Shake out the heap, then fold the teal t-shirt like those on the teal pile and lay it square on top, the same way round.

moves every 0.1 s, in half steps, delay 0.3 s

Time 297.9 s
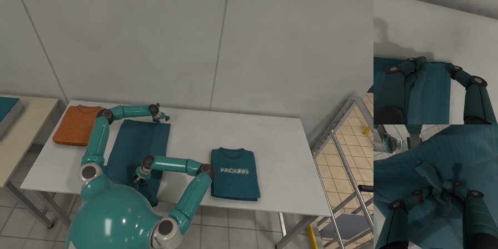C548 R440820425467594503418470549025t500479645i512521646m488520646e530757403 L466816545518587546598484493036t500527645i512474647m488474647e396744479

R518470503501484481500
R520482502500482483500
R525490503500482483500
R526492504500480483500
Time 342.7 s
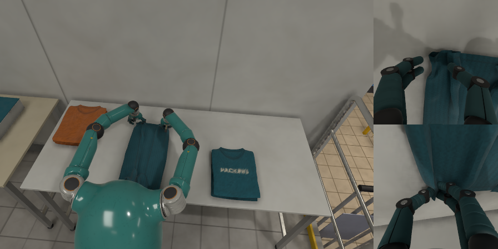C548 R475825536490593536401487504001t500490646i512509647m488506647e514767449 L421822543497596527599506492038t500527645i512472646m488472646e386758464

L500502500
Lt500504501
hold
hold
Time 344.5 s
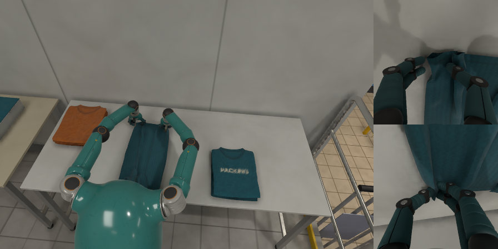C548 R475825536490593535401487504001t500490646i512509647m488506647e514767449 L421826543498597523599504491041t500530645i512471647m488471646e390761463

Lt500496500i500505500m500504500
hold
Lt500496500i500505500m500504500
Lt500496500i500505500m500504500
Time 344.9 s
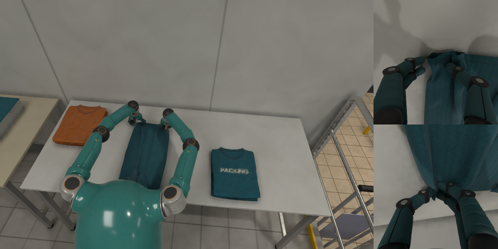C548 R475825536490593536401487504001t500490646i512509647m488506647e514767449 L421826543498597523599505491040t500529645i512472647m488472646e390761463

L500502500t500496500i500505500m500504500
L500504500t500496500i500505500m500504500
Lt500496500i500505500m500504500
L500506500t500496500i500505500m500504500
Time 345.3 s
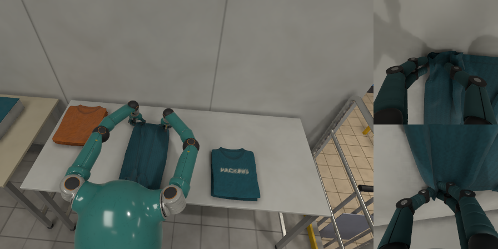C548 R475825536490593536401487504001t500490646i512509647m488506647e514767449 L421826543498597523599505491030t500525645i512478647m488477646e390761463

Lt500496500i500505500m500504500
Lt500496500i500505500m500504500
Lt500496500i500505500m500504500
Lt500496500i500505500m500504500
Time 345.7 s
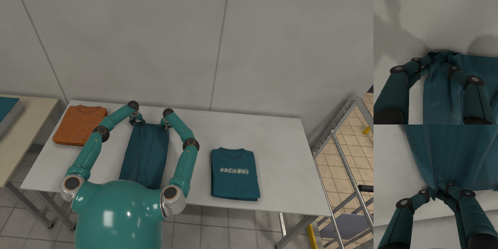C548 R475825536490593536401487504001t500490646i512509647m488506647e514767449 L421826543498597523599505491021t500521645i512484647m488482646e390761463

Lt500496500i500505500m500504500
Lt500496500i500505500m500504500
Lt500496500i500506500m500505500
Lt500495500i500506500m500505500
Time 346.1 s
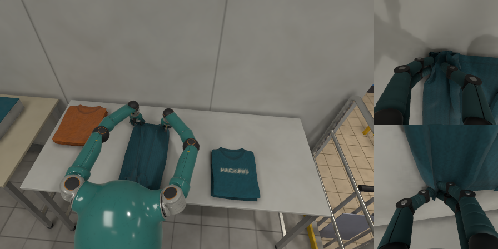C548 R475825536490593536401487504001t500490646i512509647m488506647e514767449 L421826543498597523599504491014t500518645i512488647m488485646e390761463

Lt500495500i500506500m500505500
Lt500495500i500506499m500505500
Lt500500499i500505499m500506500
Lt500501499m500506499
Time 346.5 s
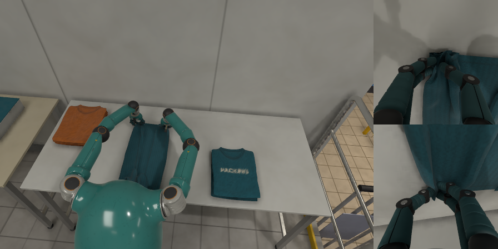C548 R475825536490593536401487504001t500490646i512509647m488506647e514767449 L421826543498597523599504491005t500514646i512495647m488490647e389761463

Lm500507499
L499506502i500501499m500504499
Lt500488496i500509496m500509496
Lt500477490i500517491m500516491
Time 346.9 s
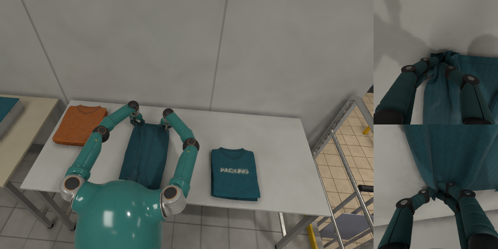C548 R475825536490593536401488504001t500490646i512509647m488506647e514767449 L421826543498597523599505491002t500515645i512498647m488495647e389761463

Lt500470483i500523486m500522486
Lm500522487
L500506500
hold
L502506501t500472484
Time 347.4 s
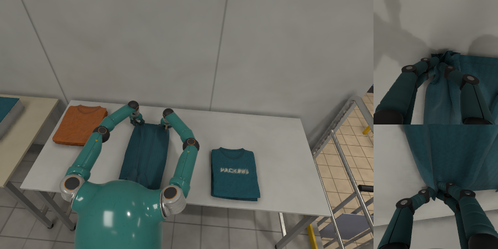C548 R475825536490593536401488504001t500490646i512509647m488506647e514767449 L421826543497597523599505491000t500513645i512498647m488497646e390761463

L503506500
L503506500
L504506501498500499500
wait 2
L503506500
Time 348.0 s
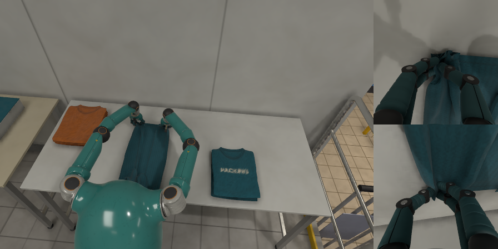C548 R475825536490593536401488504001t500490646i512509647m488506647e514767449 L421826543497597523599505491000t500513645i512498647m488497646e391762463

hold
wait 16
R500498503501500498500 L502502501504500498500
R499494504502502497500 L503498502510500497500
R500490507505502496500 L501492506514502495500
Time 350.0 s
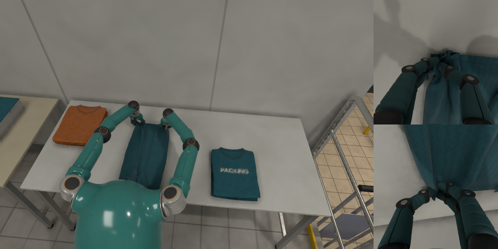C548 R475825536490593536401488504001t500490646i512509647m488506647e514767449 L422826543498597523600504491000t500513645i512498647m488497646e391762463

R499488512507502493500 L500488510516502492500
R501490516509504491500 L501488513517500493500
R500494520509504491500 L501490516518500496500
R501494526510504490500 L503492520517500497500
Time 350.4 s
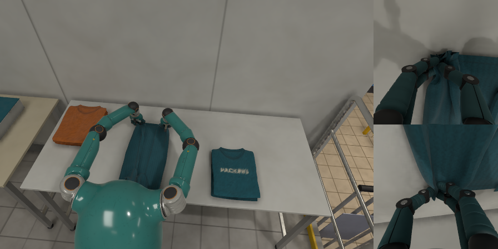C548 R475824537493592538401490505001t500490646i512509646m488506647e513766449 L422825544501595530600502491000t500512644i512499646m488498646e382757464

R500494530511504491500 L505494524517500497500
R502496528510504493500 L502498524514500498500
R501498523507502493500 L501500518510502500500
R501500513 L500500510
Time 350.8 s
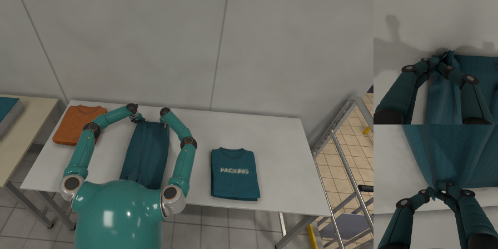C548 R476822542500590545400497508001t500490646i512509646m488506647e509765450 L423823548504591542600500491000t500512644i512499646m488498645e378756464

L500500503503500500500
R502500501
L500500500
hold
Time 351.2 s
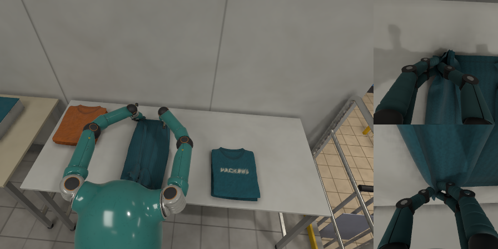C548 R476822546504588548400500509001t500490646i512509646m488506647e505765451 L423823552504588548599501490000t500512644i512499646m488498645e378756464

hold
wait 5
R499490492497502500500 L499488492497500500500
R497478483496502499500 L497474483494500501500
R496464475493502500500 L496458475493500500500
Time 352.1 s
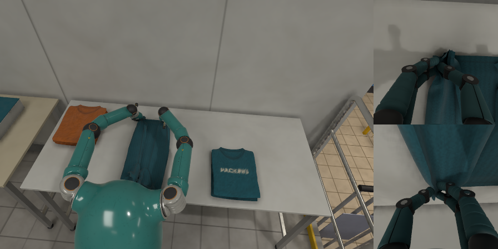C548 R476822546504587548400500509001t500490646i512509646m488506647e505765451 L423823552504587548600500490000t500512644i512499646m488498645e378756464

R496460468492502501500 L496454465490500500500
R495458462490500500500 L494452461490500500500
R496458458490500500500 L496456458492500501500
R496458455492500501500e529466491 L496458455492500501500
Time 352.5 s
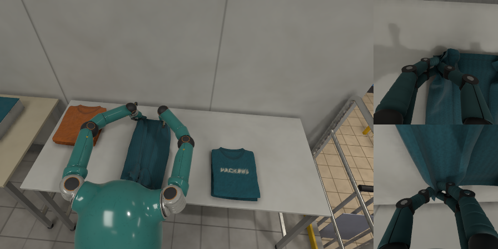C548 R475816542505589545401500510001t500490646i512509646m488506647e509761450 L422816547504589545600500490000t500512644i512499646m488498645e374749463

R495460452492500501500 L495458452492500501500
R496462450492500501500 L494460451492500501500
R496466448490500500500 L495464449492498501500
R496470448 L495470449493500500500
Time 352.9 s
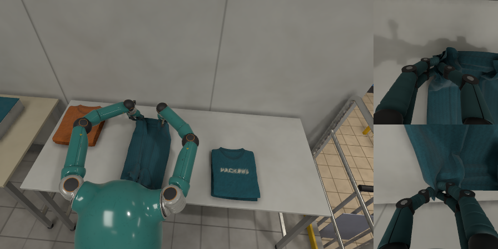C548 R474806533504592539400500510001t500490646i512509646m488506647e515754448 L421806537504592539600500490000t500512644i512499646m488498645e367741461

R494472446496502502500 L494472446494500501500
R496476445497502500500 L494474444e471466482
R495478442 L495476442e471464479
R494480441 L494480441
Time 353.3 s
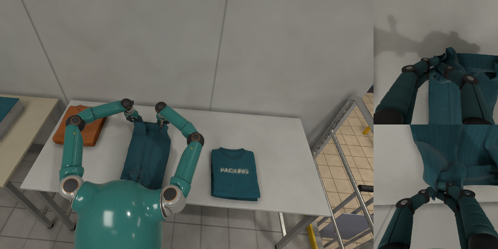C548 R473799521504594535400500510001t500490646i512509646m488506647e522750445 L420799526504594535600500491000t500512644i512499646m488498645e361734458

R495482442 L492484443
R495484452e519484487 L495484452
R497492463e515486489 L496490465
R498498479 L497496480
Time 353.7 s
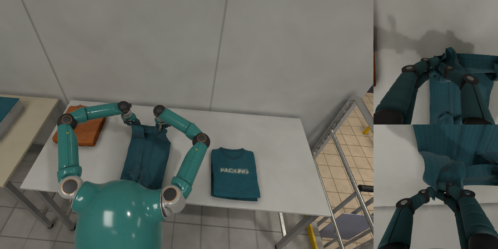C548 R472794508504594535401500510001t500490646i512509646m488506647e529747441 L419794513503594534600500491000t500512644i512499646m488498645e354728454

R499500494497500500500
hold
hold
hold
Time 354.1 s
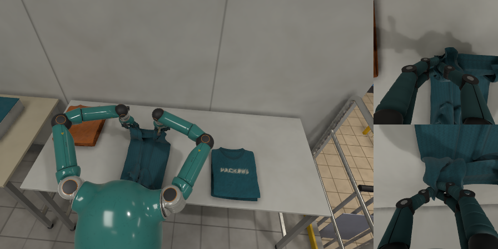C548 R471792501504594535401500510001t500490646i512509646m488506647e530745440 L418792506503594534600500491000t500512644i512499646m488498645e352726452

hold
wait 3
R502498501507500500500 L502498501508500499500
R502498504516500499500 L502496504516500499500
R501496506521500498500 L501496506521500498500
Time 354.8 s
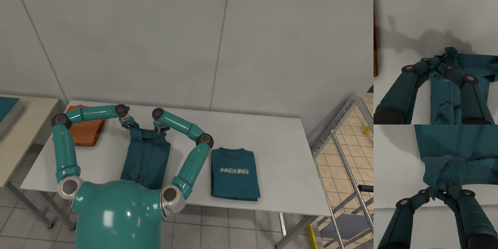C548 R471792502504594534401500510001t500490646i512509646m488506647e530745440 L418792507503594534600500491000t500512644i512499646m488498645e352726452

R500496507527500497500 L501494508527500497500
R500494510530498497500 L501494508530502497500
R501494508531498498500 L501494508531502498500
R501494508531500498500 L500496510532500496500
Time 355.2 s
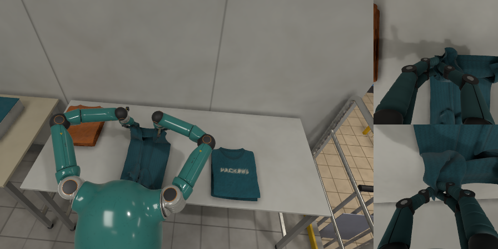C548 R471791503505588548401500510001t500490646i512509646m488506647e533745438 L418791508504588548600500491000t500512644i512499646m488498645e350725451

R501496508530500497500 L501496508531500495500e495498496
R499496509530500497500 L501496508530500497500
R500496510531500498500 L501494508530500497500
R500496510531498498500 L500496510530500497500
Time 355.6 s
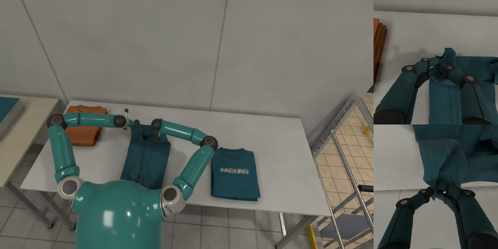C548 R472790506507574567400500510000t500490646i512509646m488506647e536747437 L419790511506574567600500490000t500512644i512499646m488498645e347725450

R500494510530498497500e504508498 L500496510531500498500
R501494508530500497500 L502496511531500498500
R500496510531500498500 L503496510530500497500
R500498510530500497500 L500498510530500497500
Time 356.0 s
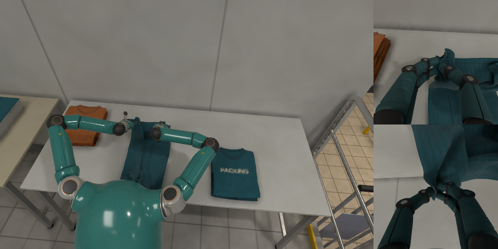C548 R472788508508557582400500509000t500490646i512509646m488506647e538749436 L419788513508556582600500491000t500512644i512499646m488498645e347727451

R502496511530500497500 L500496510530500497500
R501496508526500499500 L501496508524500498500
R501498506518500499500 L503496507518502499500
R499498502511500498500 L500498503511502498500
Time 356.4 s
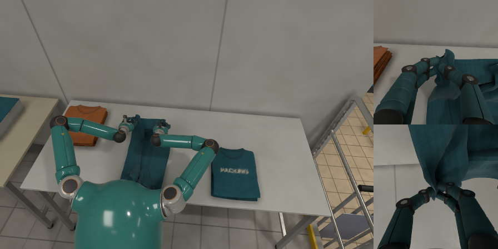C548 R472787511509536593400500510000t500490646i512509646m488506647e538754437 L419787516509536593600500491000t500512644i512499646m488498645e348732454

L500500500
R500500500
hold
hold
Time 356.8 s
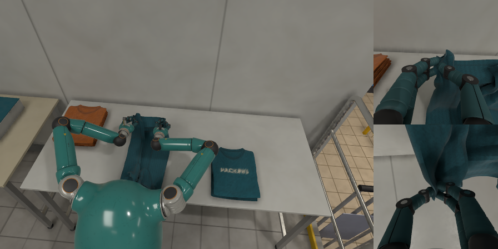C548 R472786512509527596400500510000t500490646i512509646m488506647e538756437 L419786517510528596599500490000t500512644i512499646m488498645e349735455

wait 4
B496500500
B487500500
B475500500
B464499500
B455499500
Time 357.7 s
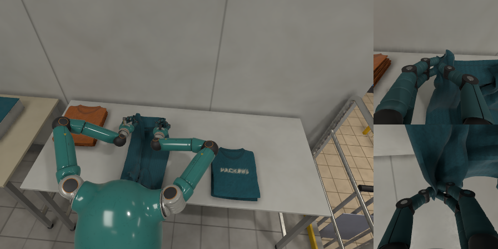C548 R472786511509528596400500510000t500490646i512509646m488506647e538756437 L419786517510528596599500490000t500512644i512499646m488498645e349735454

B448499500
B442500500
B437500500
B435499499
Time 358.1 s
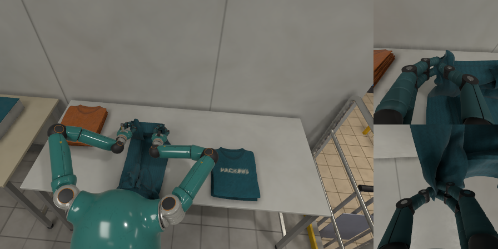C548 R471786497509527596400500510000t500490646i512509646m488506647e536756422 L418786502510528596599500490000t500512644i512499646m488498645e347735440

B435499499
B436499500
B439499500
B445499500
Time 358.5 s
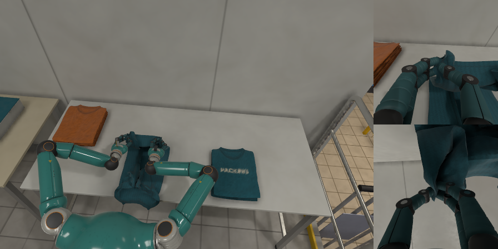C548 R468786469509527596400500510000t500490646i512509646m488506647e534756395 L415786475510527596599500490000t500512644i512499646m488498645e345735413

B451499500
B460500500
B469500500
B479500500
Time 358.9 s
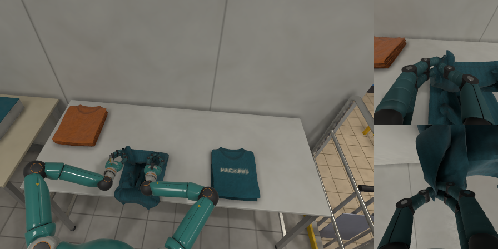C548 R466786439509527596400500510000t500490646i512509646m488506647e531756363 L413786445510527596599500490000t500512644i512499646m488498645e342735381

B490500500
hold
hold
hold
